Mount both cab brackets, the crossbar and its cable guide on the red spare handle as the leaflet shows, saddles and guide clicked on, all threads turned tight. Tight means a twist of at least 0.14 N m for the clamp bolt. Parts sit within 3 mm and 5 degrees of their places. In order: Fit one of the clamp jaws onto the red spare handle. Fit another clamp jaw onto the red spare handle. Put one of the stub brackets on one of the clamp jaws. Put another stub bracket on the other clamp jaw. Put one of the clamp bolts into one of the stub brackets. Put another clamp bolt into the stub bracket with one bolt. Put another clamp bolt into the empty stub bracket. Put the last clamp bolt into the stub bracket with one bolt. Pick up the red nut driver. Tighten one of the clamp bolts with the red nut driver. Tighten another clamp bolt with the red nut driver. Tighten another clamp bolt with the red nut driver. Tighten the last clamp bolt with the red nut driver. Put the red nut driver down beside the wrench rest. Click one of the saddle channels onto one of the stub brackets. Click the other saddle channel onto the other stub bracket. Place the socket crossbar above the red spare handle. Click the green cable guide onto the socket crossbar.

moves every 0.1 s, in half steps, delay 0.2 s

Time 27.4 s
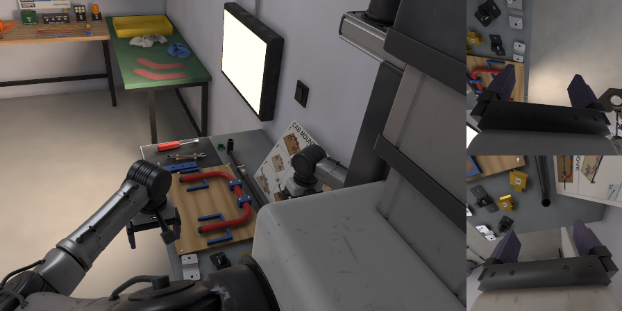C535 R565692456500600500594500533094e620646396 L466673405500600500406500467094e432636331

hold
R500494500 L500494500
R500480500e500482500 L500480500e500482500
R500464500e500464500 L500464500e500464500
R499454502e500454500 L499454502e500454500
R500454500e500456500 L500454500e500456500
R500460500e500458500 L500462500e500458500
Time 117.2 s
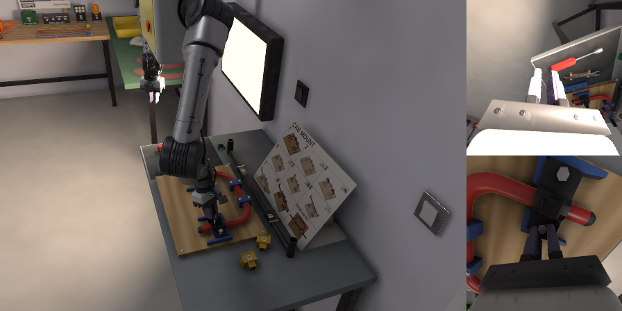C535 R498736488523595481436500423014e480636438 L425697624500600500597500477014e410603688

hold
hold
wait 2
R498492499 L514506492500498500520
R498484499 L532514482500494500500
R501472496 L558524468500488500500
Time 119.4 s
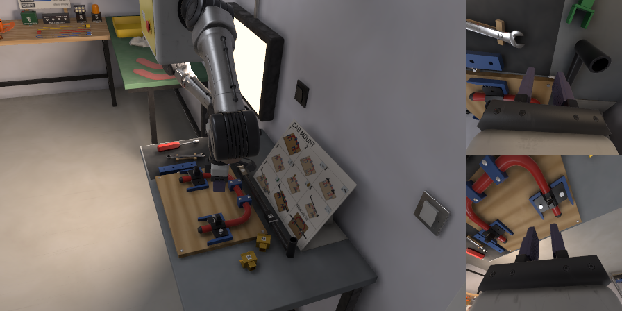C535 R504697483500600500501500400023e510604417 L505731581499600500595501532034e451657639

L519506490501496498500
hold
hold
L499502502
hold
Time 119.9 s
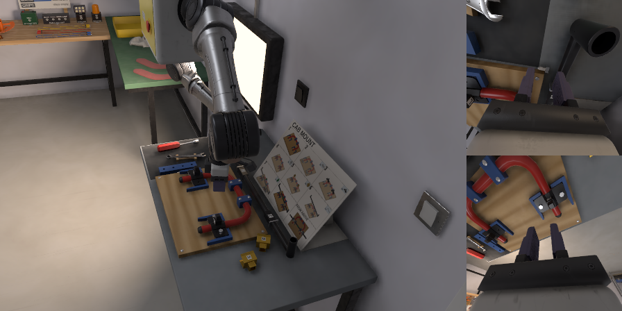C535 R504697483500600500500500400023e510604417 L509732579500600500594500535034e455659634

L500500500
hold
hold
L500508500
L500516500500502500500
L503526499
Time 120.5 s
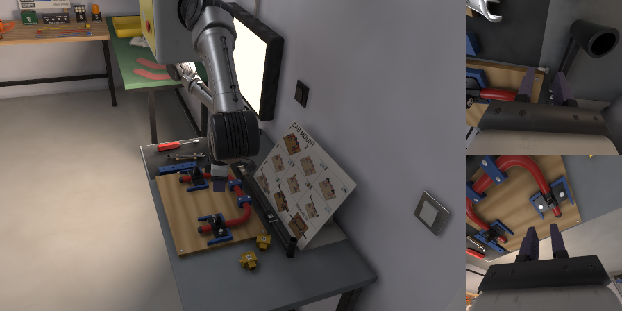C535 R504697483500600500500500400023e510604417 L509733579500600500594500535034e455659634

L503534499499504502500
L503540499
L502540501500502500500
L500532500
L501524498
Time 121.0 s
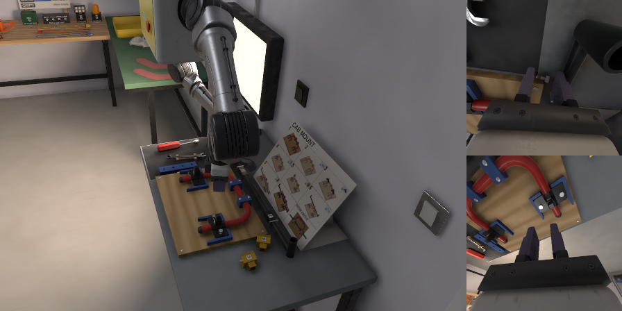C535 R504697483500600500500500400023e510604417 L509743579499600500595501532034e457659630

L501516498
L501508496
hold
hold
L500500500500500500466
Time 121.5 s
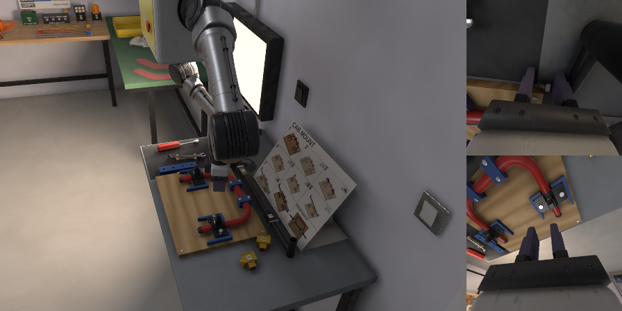C535 R504697483500600500500500400023e510604417 L510746578500600500595500532034e458660628

hold
hold
hold
hold
hold
hold
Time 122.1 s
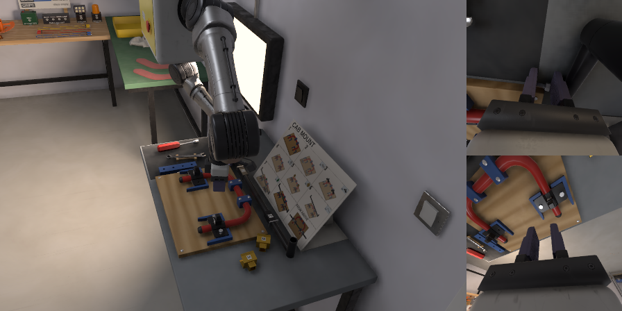C535 R504697483500600500500500400023e510604417 L510746578500600500595500532025e458660628

hold
L500492500
L500484500
L499472497500502500500
L491464495500504500500
L476456483500512500500
L460452470500520500500
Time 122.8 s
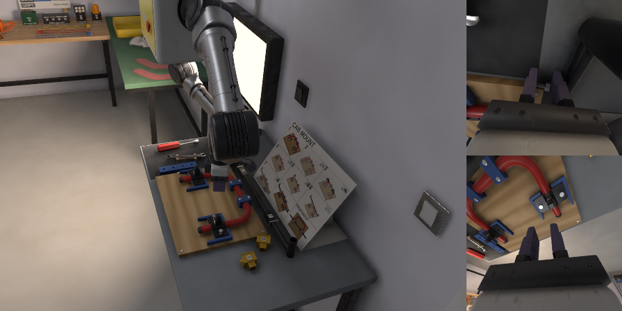C535 R504697483500600500500500400023e510604417 L509741578500600500595500531025e457659630

L440450455500530500500
L424454445500540500500
L416456437500544500500e484500498
L413458434500544500500
L411464434499546502500
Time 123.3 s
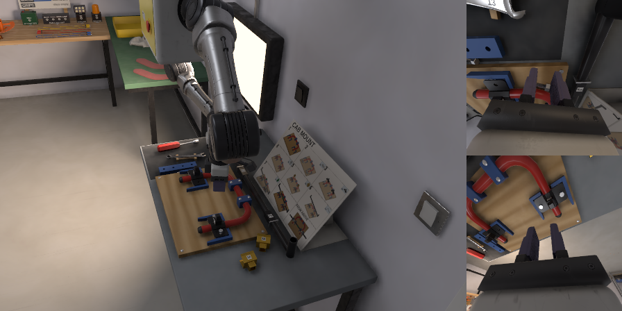C535 R503697483500600500500500400023e510604417 L493727565500600500600500502025e451659632

L408472432499546502500
L413490434500546500500
L413510434500546500500
L415530437500544500500
L421542441500540500500
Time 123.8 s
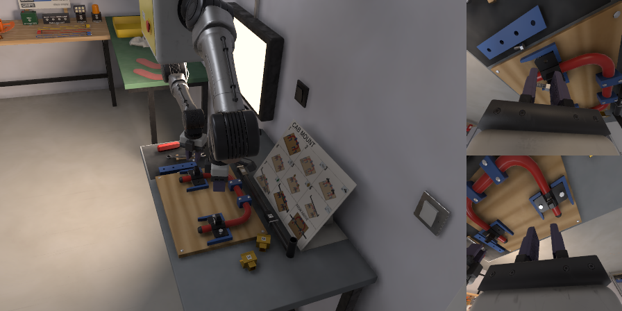C535 R504697483500600500500500400023e510604417 L469723547500600500592500460025e447661624

L436546453499532502500
L453542466499524502500
L473532480500514500500
L488522491500506500500
L497510497
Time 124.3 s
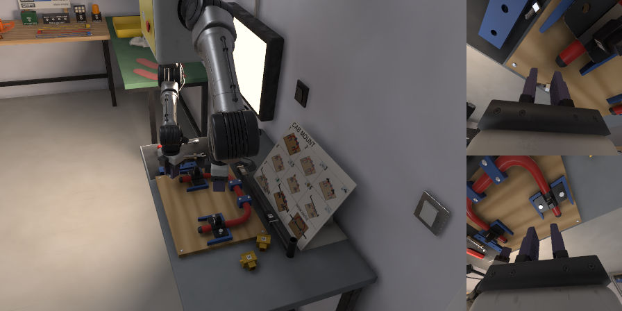C535 R504697483500600500500500400023e510604417 L454733536500600500577500437025e445661613

hold
hold
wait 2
L500506500
L500512500
L500516500
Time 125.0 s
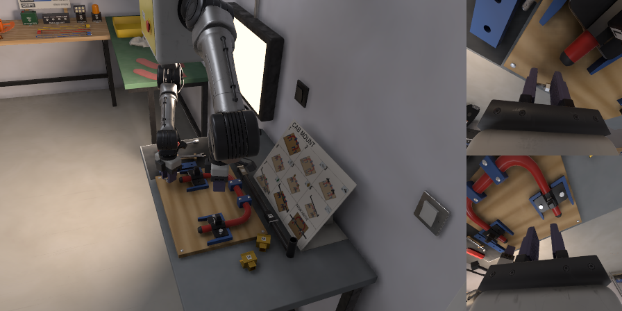C535 R504697483500600500500500400023e510604417 L453735535500600500577500436025e445661612

L500520500
L500522500
L501518498
L500512500
L500508500
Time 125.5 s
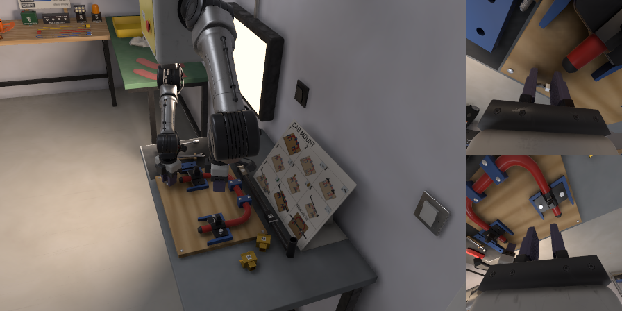C535 R504697483500600500500500400023e510604417 L453740535500600500577500436025e446661610

hold
hold
L500502500500500500510
L500502500500500500509
hold
hold
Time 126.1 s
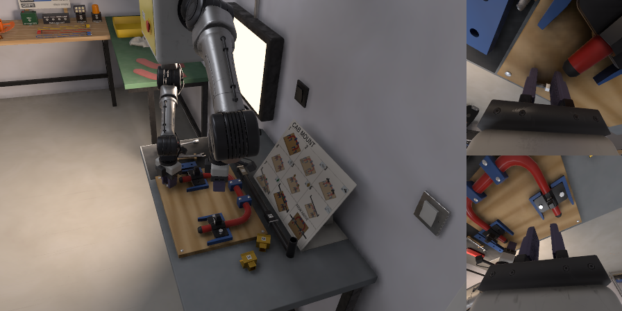C535 R504697483500600500500500400023e510604417 L453741535500600500577500436025e446661609

hold
hold
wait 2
L500492500
R499502502 L499482502
R490508509504504506500 L501470504
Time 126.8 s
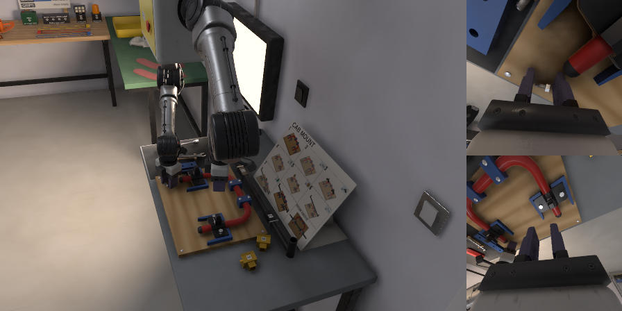C535 R504697483500600500500500400023e510604417 L453741535500600500577500436034e446661610

R479518522510510514500 L499460508500496500500
R463532538516516525500 L493452525500488500500
R447544553522522534500 L483450547500480500500e476494559
R433554567525528543500 L475452574500468500500e464488581
R426558575526532550500 L472456594501458498500
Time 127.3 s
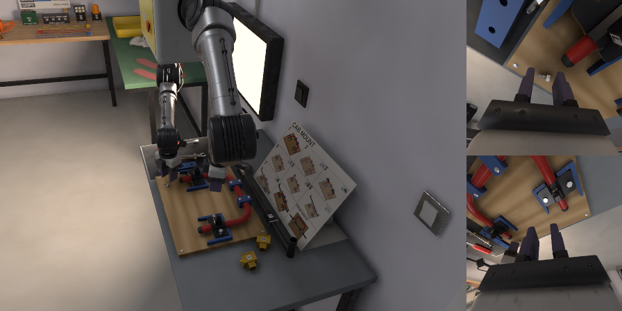C535 R496704490484598512488510401023e507610419 L452730541500600500582500443034e442661619

R424558579525532554500 L467460607501454498500
R425558577522530557500 L465460608500452500500
R426558575519526558500 L466460611500450500500
R428558574517524559500e472582571 L465460613500448500500
R432552569514520556500e459576572 L463460612500450500500
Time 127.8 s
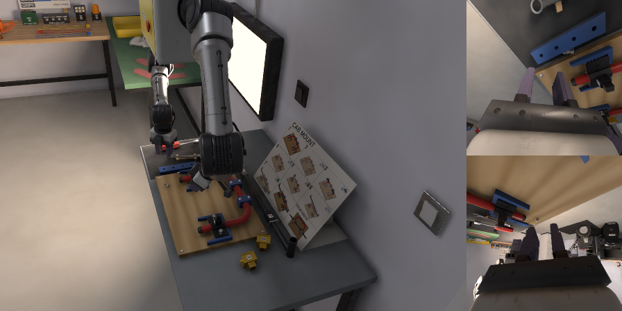C535 R478718508450578537457515411023e504630432 L444719565500600500597500477034e426652645

R440542559511516551500 L463460612502450501500
R461528543508512537500 L466460611501450498500
R474518529506508524500 L466460611501450498500
R485508512502502511500 L464460610500450500500
L467460607500452500500e486396580
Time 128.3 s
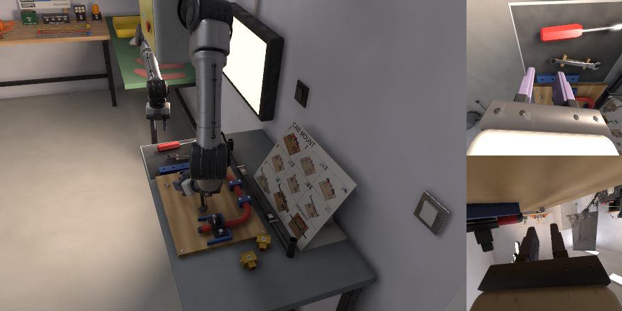C535 R462730524429545554440501420023e494645448 L433707598500600500596500528034e412630670

R503500499 L472464599500456500500
R502500501500500500500 L475468587500462500500
R500500500 L479476565500472500500
L487486542500482500500
L495494519500490500500
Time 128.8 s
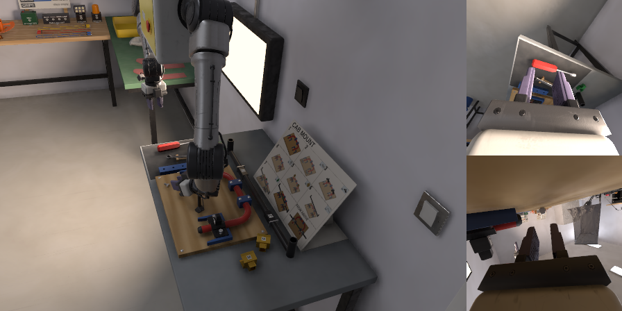C535 R462730525428544554440500420023e494646449 L426698621500600500580500560034e409605687

hold
hold
hold
R495504502
R488508509
R479514516
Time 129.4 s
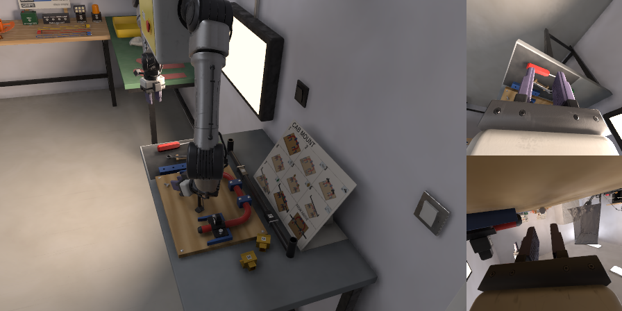C535 R461731525428544554440500420023e494646449 L425697624500600500576500565034e409602688

R473518520
R470520523
R470518523
R475516521
R480512514
